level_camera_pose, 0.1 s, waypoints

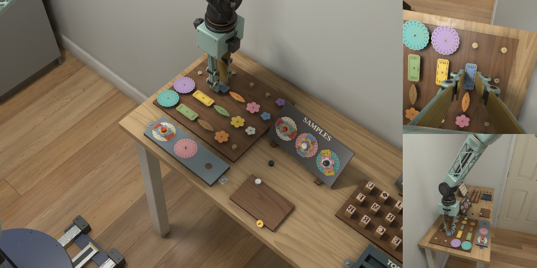R 43 1144 1027, 0 100 0, 66 0 75, 30. Base. Camera 1185, -1 81 58, 100 1 0
R511786507500600500566500575030 B500500500

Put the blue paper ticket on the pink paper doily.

R511784507500600500566500575026
